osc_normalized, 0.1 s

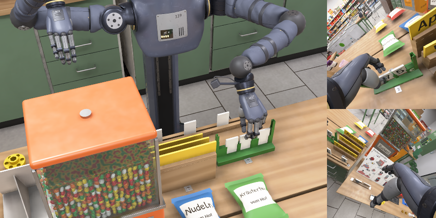R 356 -407 1268, 0 0 -100, 100 0 0, 96, tips 15 -12 123, 21 106 124, 4 106 125, -13 107 122, -28 104 102. L 634 106 1000, 4 -4 -100, -99 -12 -3, 17, tips 15 -31 124, 24 -62 125, 7 -62 125, -10 -40 65, -22 -39 60. Base. Camera 1567 -397 2041, -73 17 -67, 27 96 -4

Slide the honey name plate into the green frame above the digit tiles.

[0.000, 0.000, 0.000, 0.000, 0.000, 0.000, -1.00, 0.000, 0.000, 0.000, 0.000, 0.000, 0.000, 0.000, 0.000, 0.000, 0.000, 0.000, 0.000, 0.000, 0.000, 0.000, -0.002, -0.051, 0.054, 0.000, 0.000, 0.000, 0.65, 0.000, 0.000, 0.000, 0.000, 0.000, 0.000, 0.000, 0.000, 0.000, 0.000, 0.000, 0.000, 0.000, 0.000, 0.000, 0.000, 0.000, 0.000]
